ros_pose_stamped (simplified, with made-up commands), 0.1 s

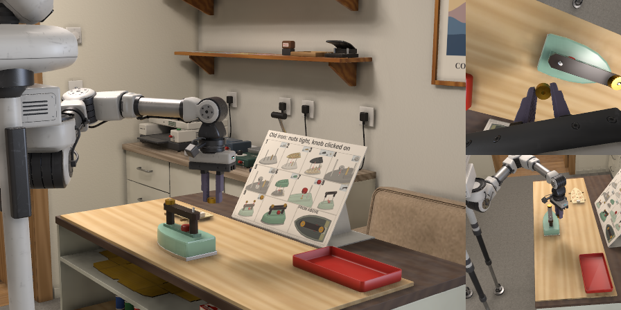R 677 -9 157, -1 0 -100, -53 85 0, 24. Base. Camera -355 -1483 580, 59 79 -17, 80 -60 0
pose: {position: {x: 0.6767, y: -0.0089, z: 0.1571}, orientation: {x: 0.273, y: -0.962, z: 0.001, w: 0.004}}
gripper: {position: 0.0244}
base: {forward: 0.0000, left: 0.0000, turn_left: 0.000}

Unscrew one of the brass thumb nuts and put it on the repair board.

pose: {position: {x: 0.7012, y: -0.0166, z: 0.1411}, orientation: {x: 0.054, y: -0.999, z: 0.000, w: 0.004}}
gripper: {position: 0.0162}
base: {forward: -0.0002, left: 0.0002, turn_left: 0.000}
